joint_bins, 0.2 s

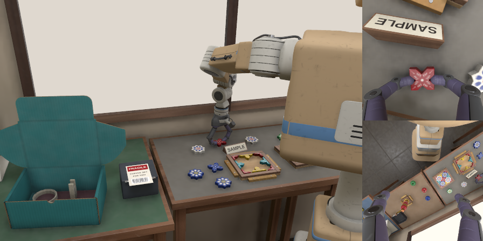R joints 156 -14 -128 67 -74 79 69, 343 -53 512, 0 0 -100, 0 100 0, 126, tips 0 -74 146, 0 74 147. L joints 70 48 -107 55 -55 6 68, 397 494 1, 0 0 -100, -83 55 0, 29, tips 0 22 130, 0 -23 131. Torso joints 594. Base. Camera -889 173 732, 84 33 -43, 37 -93 1

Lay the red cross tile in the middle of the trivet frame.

128 128 128 128 128 128 128 255 128 128 128 128 128 128 128 128 128 128 128 128 128 28 128 127 127 128 131 126 128 128 128 128
